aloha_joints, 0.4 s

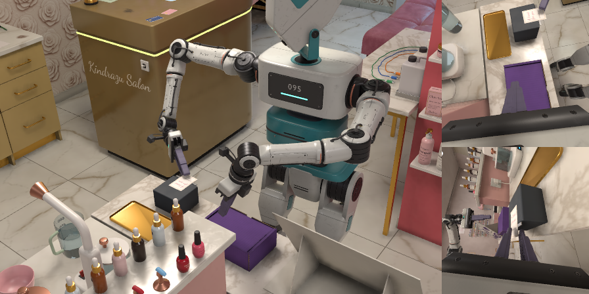R joints 55 95 -109 105 22 44 -60, 366 -319 79, 57 76 -31, -18 -25 -95, 20. L joints 89 14 -90 69 -78 71 -43, 542 -35 150, 0 -37 -93, -99 10 -4, 0. Torso joints 377. Base. Camera 1632 739 1233, -69 -49 -53, -56 83 -4
[1.551, 0.245, -1.576, 1.212, -1.359, 1.241, -0.752, 0.00, 0.954, 1.651, -1.897, 1.835, 0.388, 0.768, -1.043, 0.16, 0.377, 0.000, 0.000, 0.000]

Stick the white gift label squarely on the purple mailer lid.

[1.550, 0.244, -1.576, 1.210, -1.359, 1.241, -0.754, 0.00, 0.954, 1.651, -1.896, 1.834, 0.386, 0.768, -1.041, 0.04, 0.377, 0.000, 0.000, 0.000]
